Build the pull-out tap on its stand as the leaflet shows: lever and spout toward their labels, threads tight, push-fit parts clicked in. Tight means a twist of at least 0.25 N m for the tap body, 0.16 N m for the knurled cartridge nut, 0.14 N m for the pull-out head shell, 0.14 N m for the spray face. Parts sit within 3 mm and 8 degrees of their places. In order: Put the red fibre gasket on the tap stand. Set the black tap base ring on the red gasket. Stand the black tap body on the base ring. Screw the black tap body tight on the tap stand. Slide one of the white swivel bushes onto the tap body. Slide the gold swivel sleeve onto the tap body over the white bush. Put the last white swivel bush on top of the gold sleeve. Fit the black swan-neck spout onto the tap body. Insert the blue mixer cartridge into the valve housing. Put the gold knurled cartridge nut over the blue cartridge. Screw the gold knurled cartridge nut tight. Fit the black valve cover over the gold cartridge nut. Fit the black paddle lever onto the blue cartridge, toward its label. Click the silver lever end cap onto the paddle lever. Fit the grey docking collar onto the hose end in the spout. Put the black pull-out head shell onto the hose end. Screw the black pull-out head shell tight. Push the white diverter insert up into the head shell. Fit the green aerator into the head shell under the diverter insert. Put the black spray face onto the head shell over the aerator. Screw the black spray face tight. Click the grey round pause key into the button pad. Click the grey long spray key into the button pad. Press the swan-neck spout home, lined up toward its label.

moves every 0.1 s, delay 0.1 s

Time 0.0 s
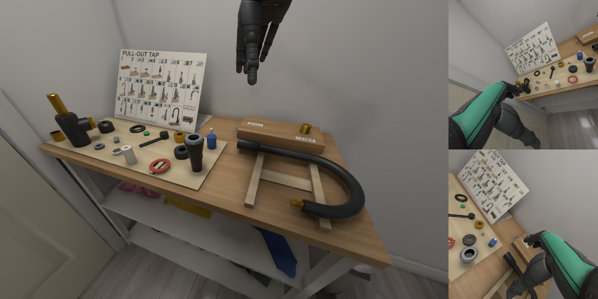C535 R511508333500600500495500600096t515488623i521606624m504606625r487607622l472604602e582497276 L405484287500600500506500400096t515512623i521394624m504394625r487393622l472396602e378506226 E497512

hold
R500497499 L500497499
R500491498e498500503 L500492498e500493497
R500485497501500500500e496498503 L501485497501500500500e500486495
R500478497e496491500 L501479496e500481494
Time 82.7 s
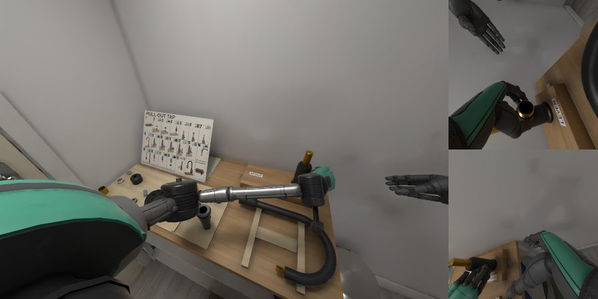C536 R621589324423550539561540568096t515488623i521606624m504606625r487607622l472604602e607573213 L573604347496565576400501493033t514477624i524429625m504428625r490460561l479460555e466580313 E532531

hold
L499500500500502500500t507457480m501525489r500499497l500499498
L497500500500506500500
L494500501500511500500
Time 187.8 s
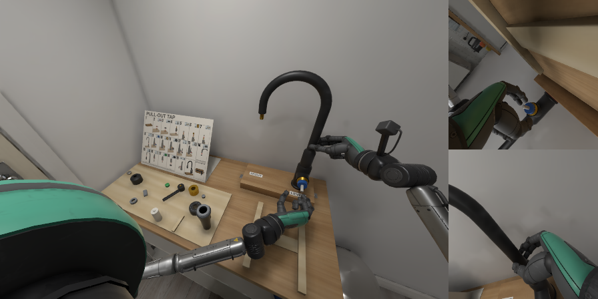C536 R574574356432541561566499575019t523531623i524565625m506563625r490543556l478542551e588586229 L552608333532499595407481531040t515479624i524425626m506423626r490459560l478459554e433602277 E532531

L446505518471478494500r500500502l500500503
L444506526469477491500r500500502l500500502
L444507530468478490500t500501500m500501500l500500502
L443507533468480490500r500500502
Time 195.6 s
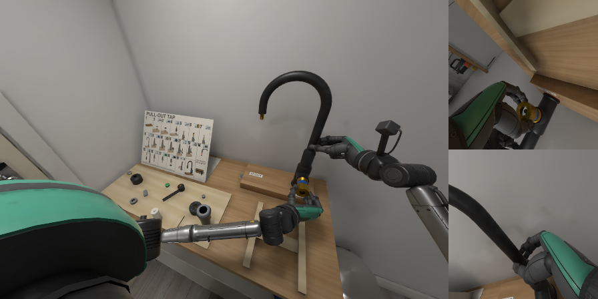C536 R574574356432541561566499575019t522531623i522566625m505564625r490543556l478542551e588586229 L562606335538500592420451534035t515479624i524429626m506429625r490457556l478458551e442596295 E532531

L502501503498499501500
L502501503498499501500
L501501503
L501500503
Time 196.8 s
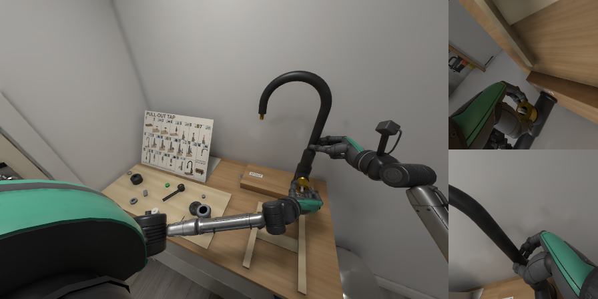C536 R574574356432540561566499575019t522531623i522566625m505564625r490543556l478542551e588586229 L565606341537503593420451534035t515479624i524429626m506429625r490457556l478458551e445595298 E532531

hold
hold
L500501502504500508500
L500501502507500517500
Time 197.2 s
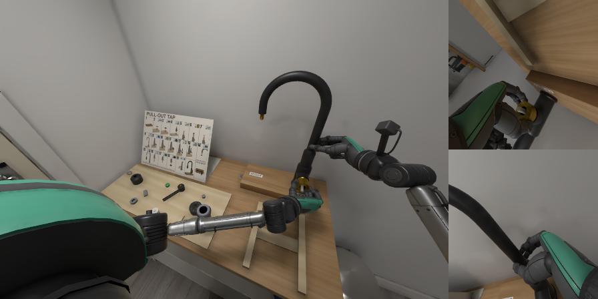C536 R574574356432541561566499575019t522531623i522566625m505564625r490543556l478542551e589586229 L565606342537503593420450534035t514479624i524429626m506429625r490457556l478458551e446595298 E532531

L500501503510500525500
L500501503512500530500
L500501503513500532500
L500501503513500532500
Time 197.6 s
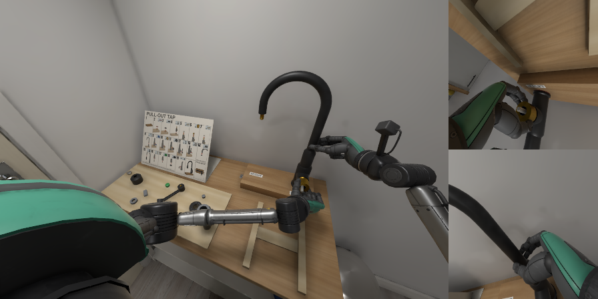C536 R574574356432541561566499575019t522531623i522566625m505564625r490543556l478542551e589586229 L565606342536502593448417522035t514479624i524430625m506429625r490457556l478458551e455590306 E532531

L500501503512500532500
L500501503512499531500t503480495i499510498m500508498
L500501503511499528500
L500501503509499523500
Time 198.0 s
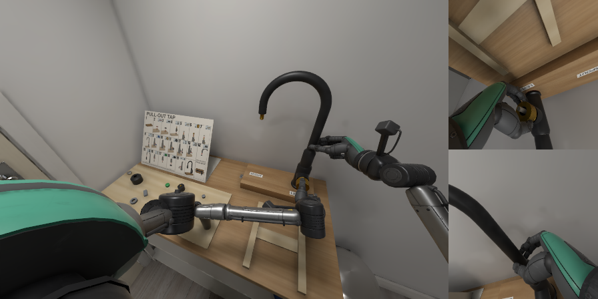C536 R574574356432541561566499575019t522531623i522566625m505564625r490543556l478542551e588586229 L565606342535501594488401505035t515480624i524430625m505430625r490457556l478458551e467585308 E532531

L500501503505500513500
hold
L499501503
L499501503500499501500
hold
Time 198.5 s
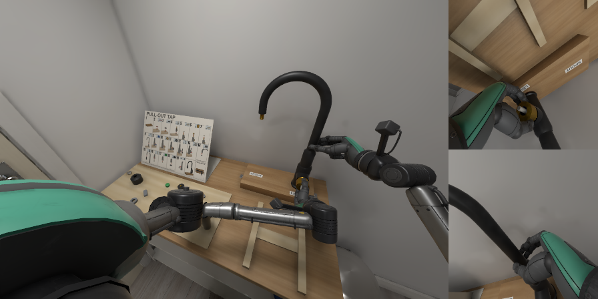C536 R574574356432541561566499575019t522531623i522566625m505564625r490543556l478542551e589586229 L565606342535500593499400501035t516480624i524430626m505430625r490457556l478458551e470584309 E532531

Lt500480495m501507498
Lt500485497i499507499m500505499
Lt500495499i500502499m500502499
Lt501500500i500499500m499500500
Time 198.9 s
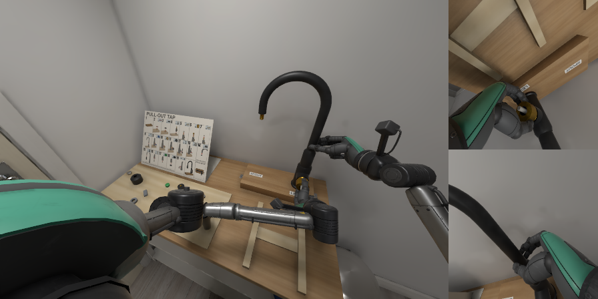C536 R574574356432541561566499575019t522531623i522566625m505564625r490543556l478542551e588586229 L565606342535500594499400501036t516480624i524430626m505429625r490457556l478458551e470584309 E532531

Lt501501500i500499500m500499500
Lt500501500i500498500m500498500
Lt500502500i500497500m500497500
Lt500505500i500493500m500493500r500501501l500501501
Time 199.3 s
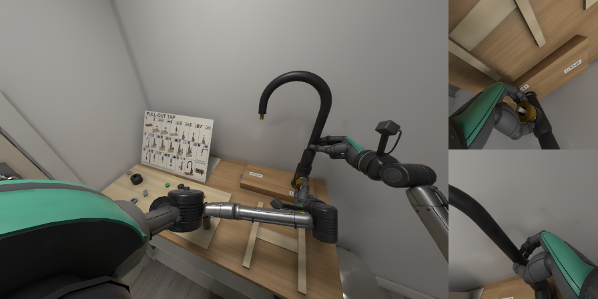C536 R574574356432541561566499575019t522531623i522566625m505564625r490543556l478542551e588586229 L565606342535500594499400501040t516483624i524428625m505428625r490457556l478458551e470584309 E532531

Lt500509500i500490500m501490500r500501502
Lt499506500r500502506l501502505
Lt499502500r500501504l501501503
Lr500501506l501501505
